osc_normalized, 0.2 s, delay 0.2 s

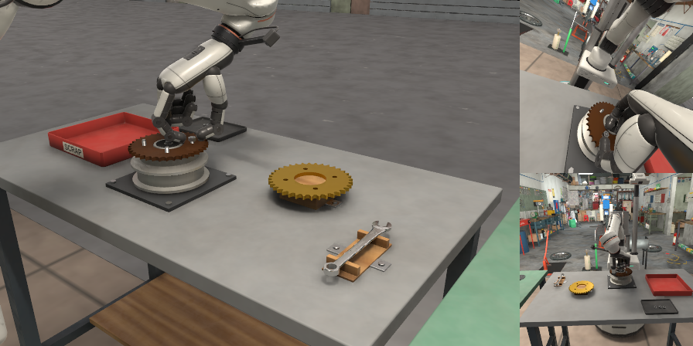R 595 -15 83, -6 1 -100, -92 38 6, 7, tips 24 46 155, 25 87 157, 9 62 106, -14 57 94, -30 56 85. Base. Camera 18 -751 409, 66 64 -39, 69 -73 -1

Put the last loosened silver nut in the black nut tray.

[0.000, 0.000, 0.000, 0.000, 0.000, 0.000, 0.93, 0.000, 0.018, 0.000, 0.000, -0.025, 0.001, 0.000, 0.000, 0.000, 0.000, 0.000, 0.000, 0.000, 0.000, 0.000, 0.000, 0.000, 0.000]
